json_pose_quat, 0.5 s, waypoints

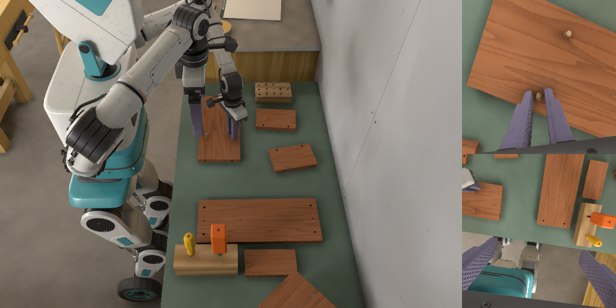R 342 -148 457, 0 0 -100, 0 -100 0, 128. L 430 146 37, 0 -1 -100, -50 87 -1, 18. Base. Camera 420 -864 1180, 0 62 -78, 100 -1 -1
{"right": {"position": [0.342, -0.148, 0.457], "rotation": [0.000, 1.000, 0.000, 0.000], "gripper": 0.128}, "left": {"position": [0.430, 0.146, 0.037], "rotation": [0.002, 0.260, -0.966, 0.004], "gripper": 0.018}, "base": [0.000, 0.000, 0.000]}

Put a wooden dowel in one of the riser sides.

{"left": {"position": [0.436, 0.155, 0.063], "rotation": [0.003, 0.259, -0.966, 0.004]}}
